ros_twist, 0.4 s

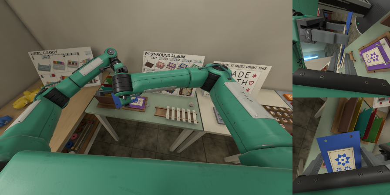R 479 160 968, 44 26 -86, 75 42 51, 99. L 547 142 992, -69 -53 -50, 44 24 -87, 18. Camera 132 6 1391, 64 4 -77, 6 -100 0

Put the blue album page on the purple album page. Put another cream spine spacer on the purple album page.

right_twist: {linear: {x: 0.055, y: -0.033, z: -0.043}, angular: {x: -0.06, y: 0.34, z: -0.38}}
right_gripper: {position: 0.094}
left_twist: {linear: {x: 0.117, y: 0.128, z: 0.026}, angular: {x: 0.21, y: 0.05, z: 0.45}}
left_gripper: {position: 0.018}
